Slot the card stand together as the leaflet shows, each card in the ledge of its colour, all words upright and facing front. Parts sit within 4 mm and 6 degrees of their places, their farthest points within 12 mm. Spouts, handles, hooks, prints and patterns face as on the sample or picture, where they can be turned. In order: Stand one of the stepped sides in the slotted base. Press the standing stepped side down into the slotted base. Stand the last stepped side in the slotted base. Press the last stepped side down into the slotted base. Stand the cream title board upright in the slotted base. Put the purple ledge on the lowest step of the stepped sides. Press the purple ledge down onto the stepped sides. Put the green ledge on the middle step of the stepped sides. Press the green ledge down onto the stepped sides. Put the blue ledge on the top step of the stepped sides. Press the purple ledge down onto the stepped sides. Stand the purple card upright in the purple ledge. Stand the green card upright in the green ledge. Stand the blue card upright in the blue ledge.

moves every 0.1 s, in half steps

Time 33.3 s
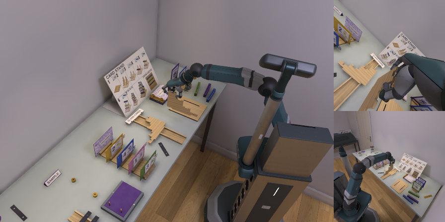C544 R518762552499600496410501543027t516519607i516576607m506546562e629707510

B545500500
B555500500
B561500500
B566500499
B567500499
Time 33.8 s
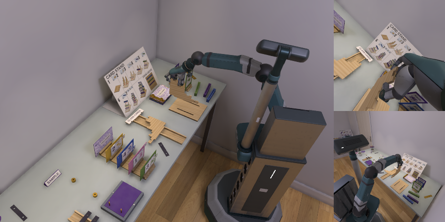C544 R523763582499600496410501543027t516519607i516576607m506546562e633707538

B565500499
B559500500
B551500500
B540500500
B527500499
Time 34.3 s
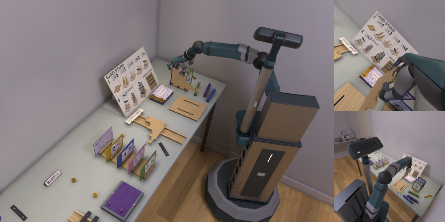C544 R526763607499600496410501543027t516519607i516576607m506546562e637707566

B513500500
hold
hold
hold
hold
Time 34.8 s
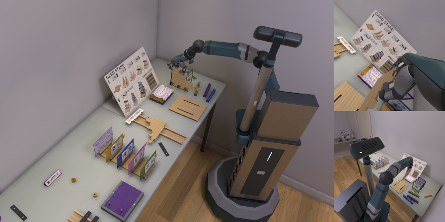C544 R527763610499600496410501543027t516519607i516576607m506546562e637707569

hold
hold
R522532500500502500500
R542564501500504500500
R555578502500504500500
R553576501500504500500
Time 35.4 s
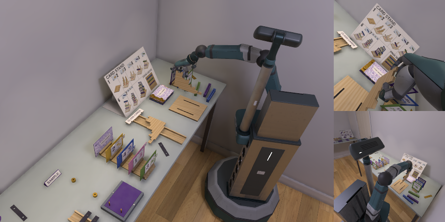C544 R534773610499600496410501545027t516519607i516576607m506546562e642704568

R547572500500504500500
R540562501500504500500
R528552503
R518548501
R508542501
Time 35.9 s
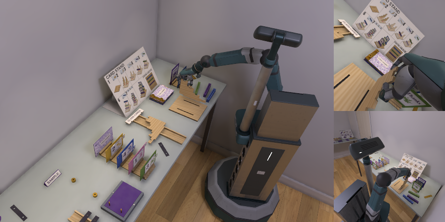C544 R542787610498600496412500547027t516519607i516576607m506546562e645703568

R504532501
R502518500
hold
R500500500
hold
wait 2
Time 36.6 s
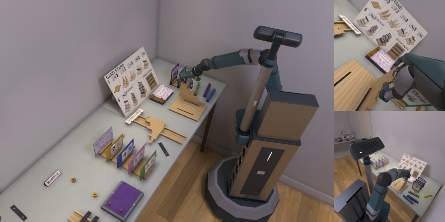C544 R543793610498600496412500547027t516519607i516576607m506546562e644704568

R502510498498502500500
R504520499496504499500
R502518498
hold
R500504498
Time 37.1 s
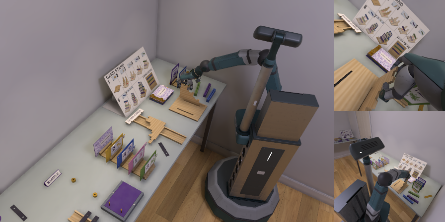C544 R543796610499600495412501548027t516519607i516576607m506546562e643704569

R502506500
R500508500
R500506500
R500504500
R502504500
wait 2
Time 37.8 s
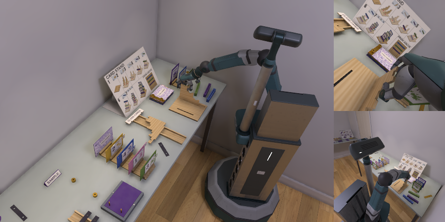C544 R543797610499600495413502548027t516519607i516576608m506546562e642704569

hold
R500500500
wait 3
Rt500509498i501490498
Rt500502500i500498500
Rt499498500i500502500
Rt499496502i499504502
hold
hold
Rm500499503
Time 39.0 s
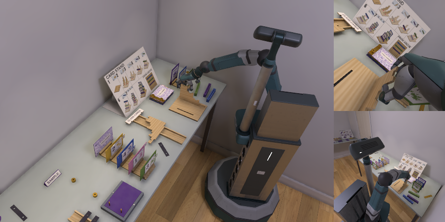C544 R543798610499600495412501548033t515515609i515580610m506546562e642704569

Ri500499500m500498507
Rm500498507
Rm500499507
Rm500500505
R500492500t500499500
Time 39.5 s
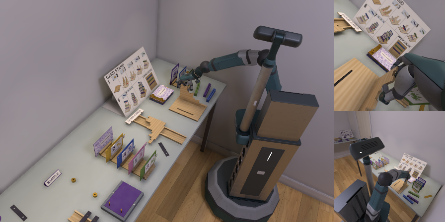C544 R543798610499600495412501548032t515514609i515580610m506543572e642704569

R502476500m500500502
R502460502
R502452502
R500452502
R500452502500502500500
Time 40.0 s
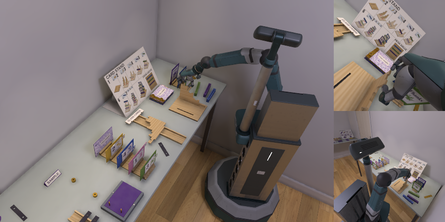C544 R543788611499600495413501548033t515514609i515580610m506543574e645703568

R502460502
R502476500
R500492500500500500500
hold
hold
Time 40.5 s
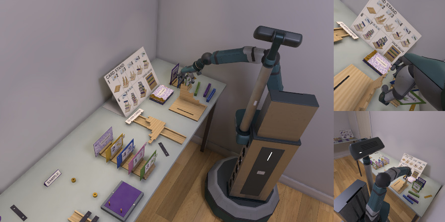C544 R543783611499600495413501549033t515514609i515580610m506543574e647702567

R536488482502496498500t500497507i499507511
R569476464504492499500t501493514i500511516
R590466453506492499500t500492513
R587470457504492499500t500494508
R578484459504492499500t502497503
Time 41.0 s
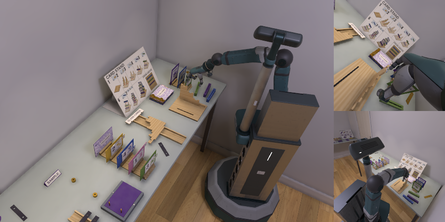C544 R559778603499600498410500544047t515505623i515591626m506543574e663697560

R567496463504492499500t501499501i500499500
R541502477t500499500
Rt498499500
R500502500
R500500500
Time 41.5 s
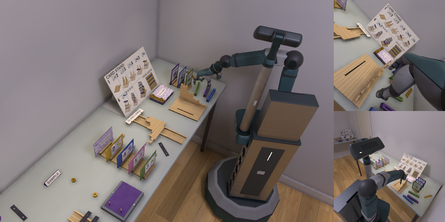C544 R568777598499600500409499541048t515503625i515590626m506543574e672696555

hold
hold
hold
R502528500
R502556500
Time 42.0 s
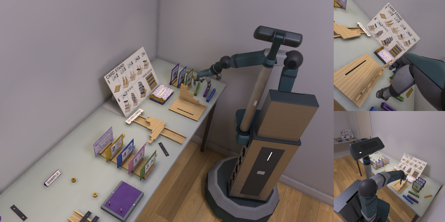C544 R568781598500600500409500541048t515503625i515590626m506543574e672696555

R502564500500500498500
R500552500
R502540500
R502534500
R500526500
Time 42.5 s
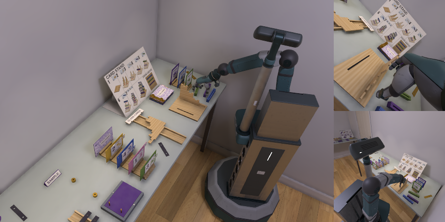C544 R568792598500600500409500541048t515503625i515590626m506543574e666696558

R500522498
R500516500
R502512500
R502510500
R502512498
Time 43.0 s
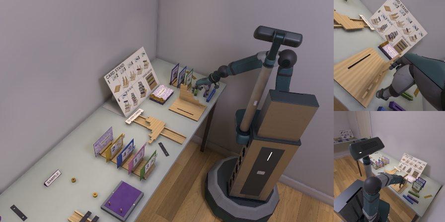C544 R568795598499600500409499541049t515503625i515591625m506543574e665697559

R502514498i500499500
R502518498
R502522500i500497500
R502522500
R502526500i501499500
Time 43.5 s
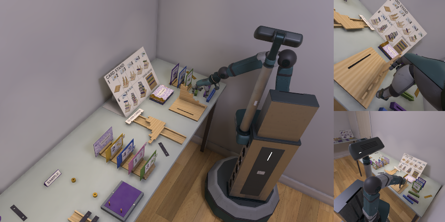C544 R568797598498600501409497541048t515503625i514590625m506543574e664697559

R502530500
R502530500
R504530501i501500501
hold
Ri501500502
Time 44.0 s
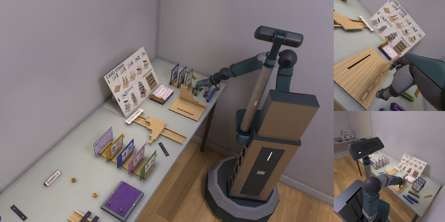C544 R568797598495600502409495541049t515503625i515590625m506543574e664697559

hold
hold
R502522502
R502516502i502500501
R500508502
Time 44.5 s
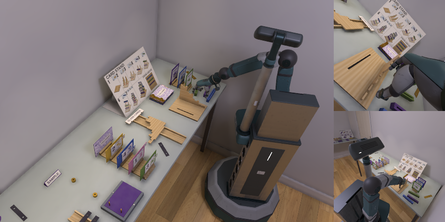C544 R568797598496600502409496541048t515503625i515590626m506543574e665697558

R500498502
R500482502i501499500
R500466502i500499499
R502450500i499500499
R502448500
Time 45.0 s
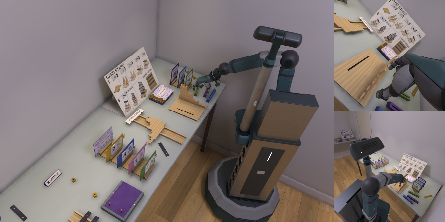C544 R568789598500600500409500541048t515503625i516589626m506543574e667696557

R500460500
R500474500
R500488500
hold
hold
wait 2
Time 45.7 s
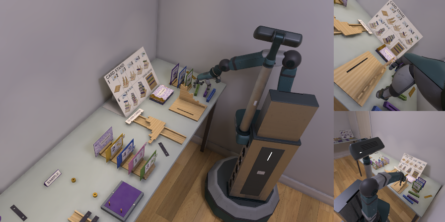C544 R568784598500600500409500541048t515503625i515590626m506543574e670696556

R457492488499494496500
R417484475495486491500
R392484469496484487500
R394482467496486489500
R394480465496486489500
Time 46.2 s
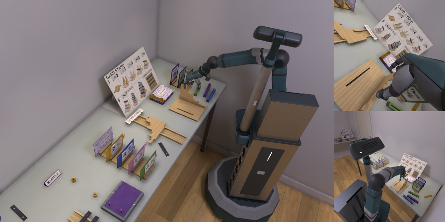C544 R553781594507600498406508533048t515503625i515590626m506543574e654699561

R394482465496488489500
R392482467496488489500
R394480467498490489500
R394480465498490489500
R396480467498490489500
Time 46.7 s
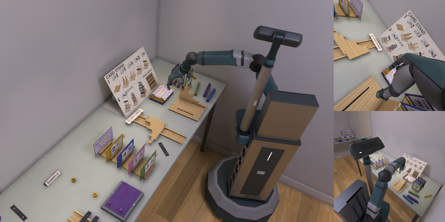C544 R524776585520598496404520522048t515503625i515590626m506543574e628711564

R412482472497492491500
R429486477499494496500
R438486481499496496500
R452488485
R473496491
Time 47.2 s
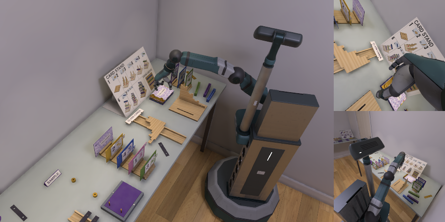C544 R506773579527596495405527516048t515503625i515590626m506543574e606734566

hold
R502496498500500500500
hold
hold
hold
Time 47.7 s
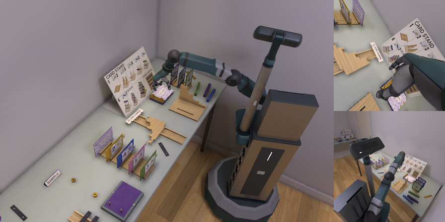C544 R505773579527596495405527516048t515503625i515590626m506543574e604737566

hold
hold
B497500499
B491500496
B483500492
B475500488
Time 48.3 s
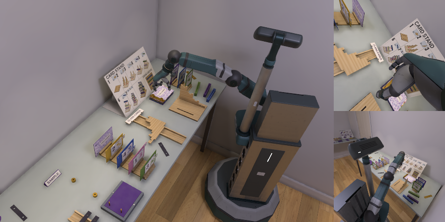C544 R505773577527596495405527517048t515503625i515590626m506543574e604737563

B468500485
B462501482
B455501478
R502500502 B449501476
B443501475
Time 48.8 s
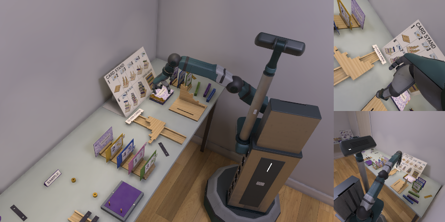C544 R504773569526596493407527524048t515503625i515590626m506543574e602737548

B439502472
B434502469
B431502469
B427502468
B426502466
